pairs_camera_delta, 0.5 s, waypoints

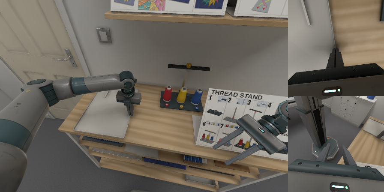R 296 221 458, -72 65 26, -36 -66 66, 49. L -81 108 752, 0 71 71, 99 12 -12, 3. Base. Head 6 45. Camera 627, 0 -70 -71

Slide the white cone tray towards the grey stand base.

R: position x=+0 y=+0 z=+0 | L: position x=+100 y=+3 z=-3 rotation rx=+0.0 ry=+0.0 rz=-0.1 grip=-3 | base forward=+0 left=+0 turn_left=+0.0
